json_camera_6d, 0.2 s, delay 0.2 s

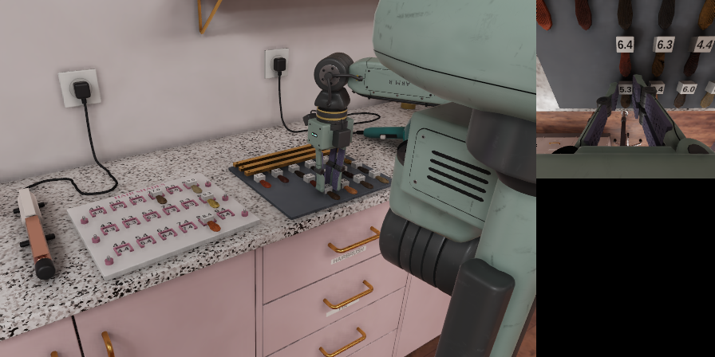R 132 7 970, 0 89 45, 85 -23 47, 21. Base. Camera 476, 1 -89 -45
{"arm": {"position": [0.132, 0.007, 0.970], "rotation": [-0.525, -0.383, 0.760, 0.851, -0.232, 0.471], "gripper": 0.021}, "base": [0.000, 0.000, 0.000]}

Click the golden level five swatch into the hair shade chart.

{"arm": {"position": [0.130, -0.007, 0.962], "rotation": [-0.525, -0.383, 0.760, 0.851, -0.231, 0.471], "gripper": 0.012}, "base": [0.000, 0.000, 0.000]}
